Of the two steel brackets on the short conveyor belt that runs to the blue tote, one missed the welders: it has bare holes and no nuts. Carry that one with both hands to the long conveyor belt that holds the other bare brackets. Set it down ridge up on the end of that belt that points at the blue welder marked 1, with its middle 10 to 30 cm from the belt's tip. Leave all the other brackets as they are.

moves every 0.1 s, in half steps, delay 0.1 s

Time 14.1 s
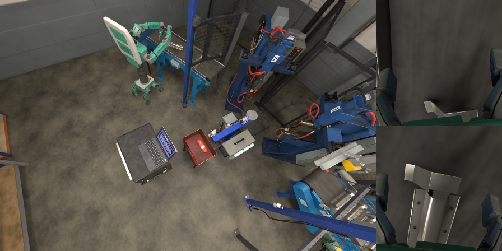C566 R443917837477597509538500593116e448862747 L413917850477597509537500593116e345861815

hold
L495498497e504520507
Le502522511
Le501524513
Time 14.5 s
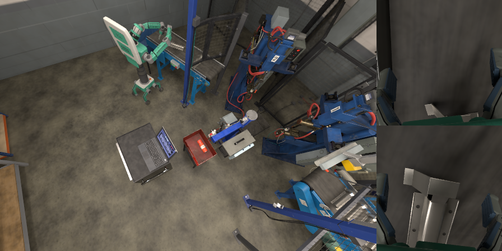C566 R443917837477597509538500593116e448862747 L413917850477597509537500593116e345861816

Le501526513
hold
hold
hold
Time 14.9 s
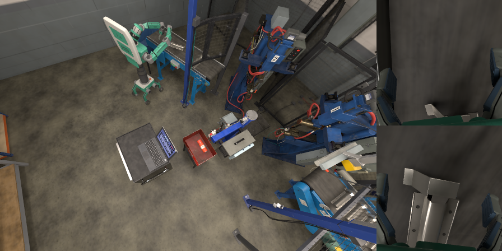C566 R443917837477597509538500593116e448862747 L413918850477597509537500593116e344863818

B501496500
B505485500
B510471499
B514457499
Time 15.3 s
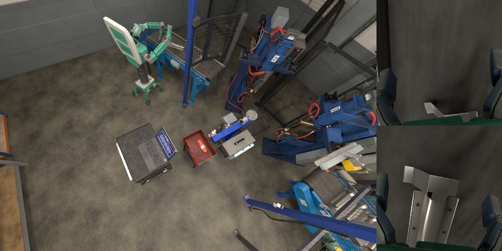C566 R446917837478597509538500593116e454862745 L417917849478597508537500593116e350863816

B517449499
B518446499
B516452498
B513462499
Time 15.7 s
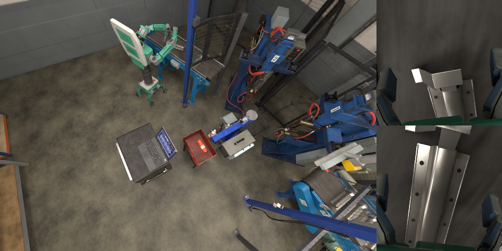C566 R472917827477597510538500592116e476862737 L442918839477597509538500593116e373864808

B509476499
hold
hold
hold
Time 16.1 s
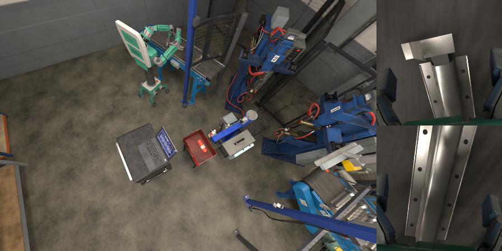C566 R478917825477597510538500592116e481862736 L448918838477597509538500592116e377862808

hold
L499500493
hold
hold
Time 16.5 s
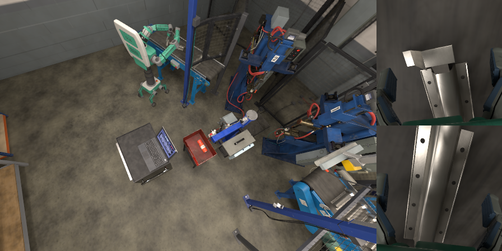C566 R477917826478597509538500592116e481862735 L447918839477597509538500592116e378863807

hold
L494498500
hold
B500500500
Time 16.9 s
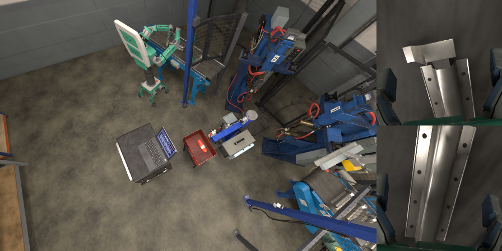C566 R477917826477597510538500592116e482862735 L448918838477597509538500592116e378863807

B500494500
B500482500
B501467500
B501458500
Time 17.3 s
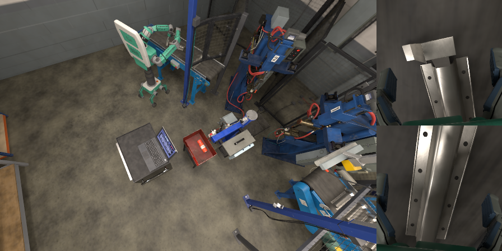C566 R480917823478597509538500592116e487862731 L451918836478597508538501593116e384863803

L511498485 B501460500
R509498489 B501473500
hold
hold
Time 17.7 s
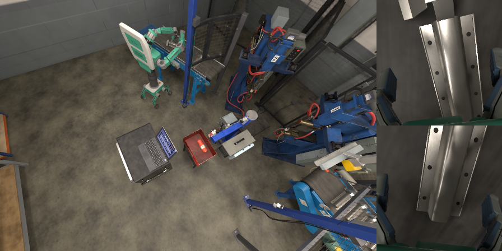C566 R496918812476597510538500592116e498862724 L466918825476597510538500592116e394863795

hold
hold
hold
hold
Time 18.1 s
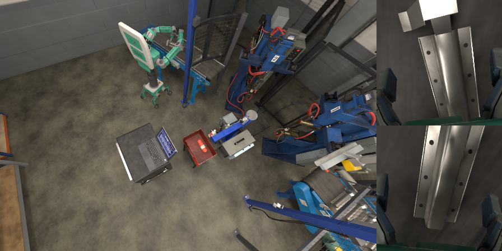C566 R490917816478597509538500592116e496862726 L461917829478597508538501593116e392862797

hold
hold
hold
hold
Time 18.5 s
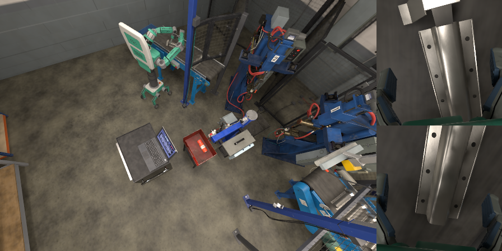C566 R493917814477597510538500592116e497862724 L463918827477597509538500592116e394863796

R498524507 L494522505 B500500500
R505550512 L498546510
R508562512 L502560511
R506554510 L502554509
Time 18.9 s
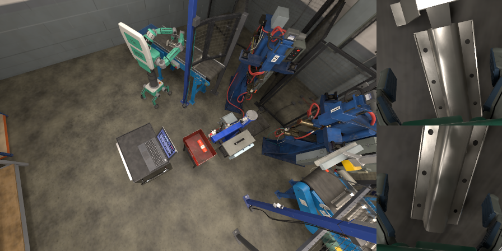C566 R494926817477597509538500592116e497867727 L464926829477597509538501593116e395868796

R500544506 L498544504
R497536503 L496536501
R497530500500498500500 L494530500
R497522500 L494522500
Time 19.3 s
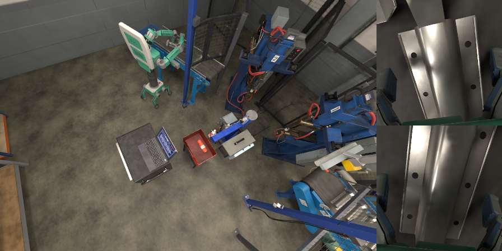C566 R494935818477597509538500593116e496871729 L465935830477597509538501592116e396874797

R496510498 L494510500
L493502498
hold
hold
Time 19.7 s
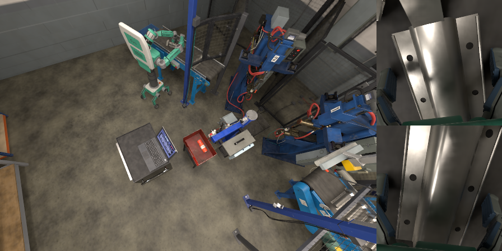C566 R494937818477597509538500593116e497872729 L465937830477597509538500592116e396875797

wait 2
R499496498502500499460 L493496498500500500460
R499496498502500499460 L493496498500500500460
R496496498500500500460 L495498497500500500460
R496498498
R496498498500500500460
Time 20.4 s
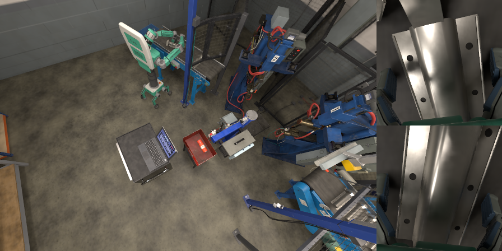C566 R494936818477597509538500593104e497872729 L465937830477597509538500593112e397875797

R497504500500500500460 L492502497500500500460
R497504503500500500490 L492506497500500500490
R497504503500500500490 L492506497500500500490
R496504501500500500490 L492506497500500500490
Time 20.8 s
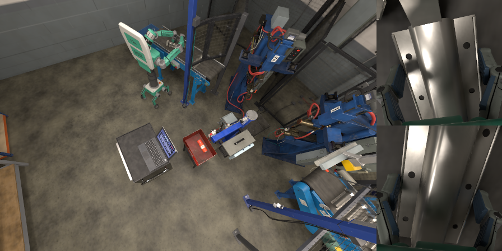C566 R495936817477597509537500593097e496872729 L465936830478597509538500593097e396874797

hold
hold
hold
hold
R496502498500506500500 L493504501500504500500
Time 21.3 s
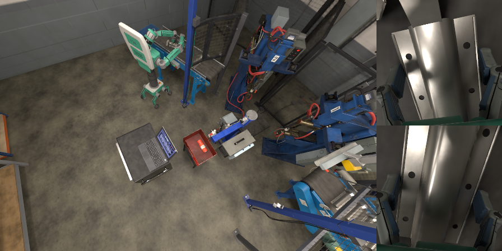C566 R495936817477597509538500593097e496872729 L465936830478597509538500593097e396874797

R493500495500512500500 L494502502500510500500
R492500491500520500500 L495500507501520502500
R490500488500528500500e517496483 L499500511501526502500
R488500484500532500500 L502500514500532500500
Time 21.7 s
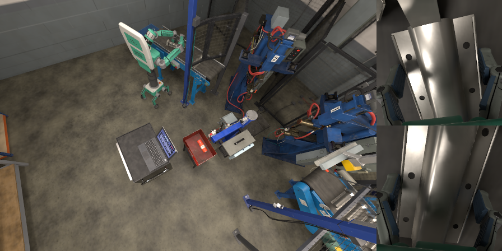C566 R494936816479597512547500588097e499870726 L465936831478597511547500588097e396874797

R486500481500534500500 L503502516500534500500
R484500482500532500500 L503502513502532499500
R483500480498532501500 L505502515502532499500
R483500483498532501500 L507502515502532499500
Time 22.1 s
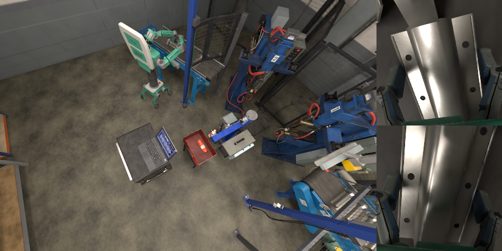C566 R491936813482597517566499575097e501865721 L467936834482597516566501575097e397875796

R481500484498534501500 L509500516502534499500
R481500484498532501500 L510500515502532499500
R478500484498532501500 L510500512502532499500
R478500484498530501500e499486493 L509500511502528499500
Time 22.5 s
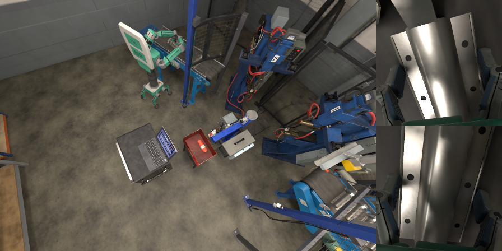C566 R489936811487597521583499556097e501859718 L470936837486597519583501556097e397876796

R480500486500526500500 L509502508502524499500
R481504490498520501500 L507504508502518499500
R483506493498512501500 L501506504502512499500
R486506496498506501500 L500506503502506499500
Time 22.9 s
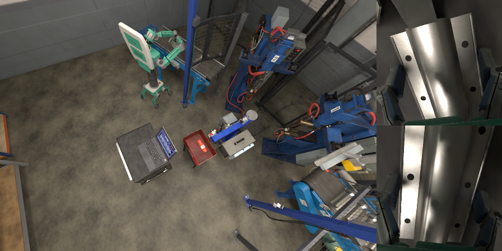C566 R487936809490597523590499544097e501856717 L472936838489597522590501544097e398878795

hold
hold
hold
R490502498 L496502501
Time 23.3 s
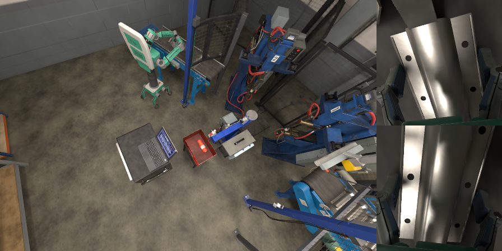C566 R487936809490597523591499542097e501855717 L472936838489597522591501542097e399879794

R490490498e501494504 L496490501e500492503
R490470498e501476504 L496470501e501478502
R492448499e500460503 L496448501e503468497
R490436495e500456503 L492434497e505462493
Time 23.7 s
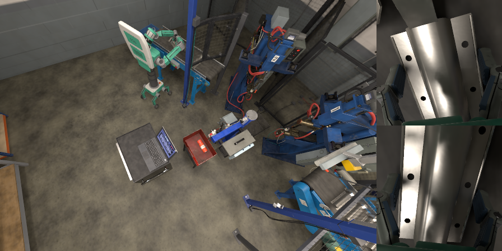C566 R487931809490597522591500541097e501850717 L472931838489597522591501541097e398873795

R490436495e500458503 L492434497e506462492
R492444497e500462503 L493442498e506466492
R490454498e500466506 L493452498e506472495
R490468498e501476507 L493466498e506482495
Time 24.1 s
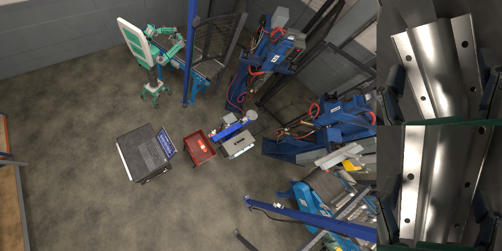C566 R487921809490597523591500541097e501840716 L472921838489597522591501541097e398863795

R490482498
hold
hold
hold
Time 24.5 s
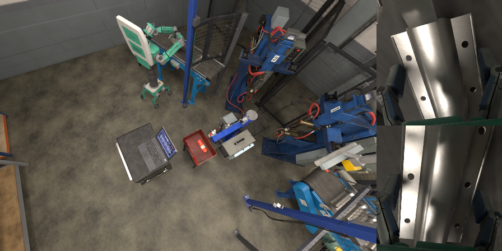C566 R487920809490597523591500541097e501838717 L472920838489597522591501541097e398861795

hold
hold
B497500500
B494500499
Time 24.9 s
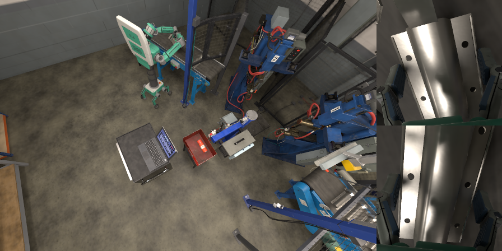C566 R487920809490597522591500541097e501838716 L472920838489597522591501541097e398861795

B490500499
B487500499
B483500498
B480500497
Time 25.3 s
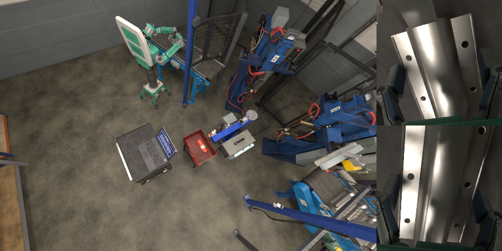C566 R484920804490597523592500540097e498838711 L470920833489597522591501540097e395861791

B476500497
B473500497
B469500497
B466500496
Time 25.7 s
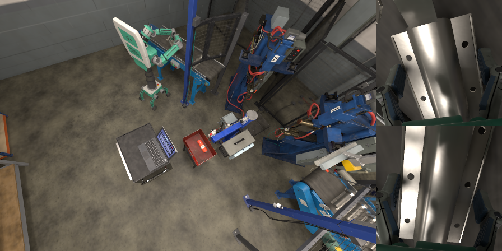C566 R478920794490597523592500539097e491838701 L464920824489597522592501540097e389861782

B463500496
B460500496
B457499495
B453499494
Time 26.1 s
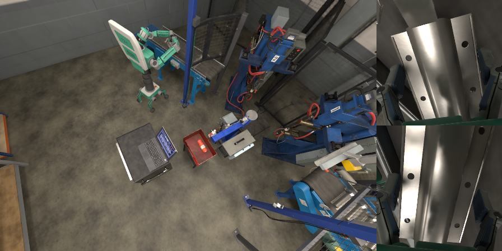C566 R469920779491597523592500538097e481838686 L456920809490597522592501538097e380861768

B451500494
L490488495 B448500494
B445500494
L490488498 B443500494
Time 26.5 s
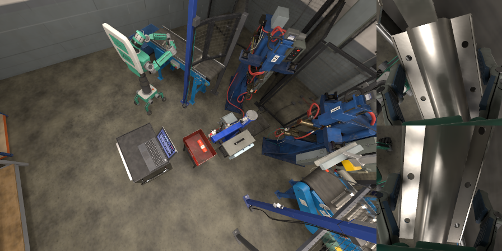C566 R457920760491597523593500537097e467838667 L444920790490597523593501537097e368860751

B441500493
B438500493
B435500493
B434500493
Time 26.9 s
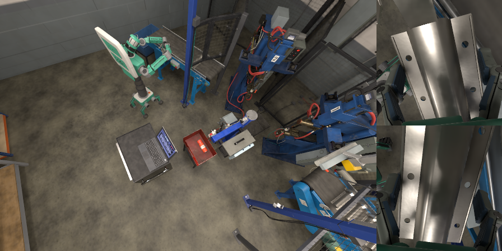C566 R443920737491597523594500535097e451838644 L430920768490597523594501535097e353860730

B432500492
B430500492
B428500492
B427500492
